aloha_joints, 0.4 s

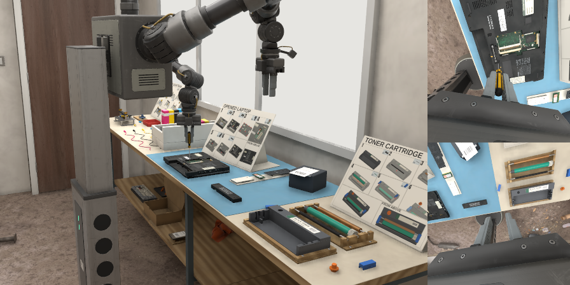R joints 128 40 -124 123 -69 20 -12, 449 -291 1242, 0 0 -100, -1 -100 0, 30. L joints 76 41 -110 112 -66 -21 41, 410 279 954, 0 0 -100, 88 -47 0, 14. Torso joints 931. Base. Camera -498 -1609 1457, 47 85 -24, 88 -48 0
[1.323, 0.724, -1.916, 1.962, -1.159, -0.363, 0.710, 0.12, 2.237, 0.699, -2.158, 2.144, -1.197, 0.346, -0.204, 0.27, 0.931, 0.000, 0.000, 0.000]

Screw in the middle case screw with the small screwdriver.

[1.371, 0.710, -2.003, 1.963, -1.096, -0.345, -0.256, 0.00, 2.238, 0.697, -2.157, 2.141, -1.198, 0.349, -0.205, 0.27, 0.930, 0.000, 0.000, 0.000]
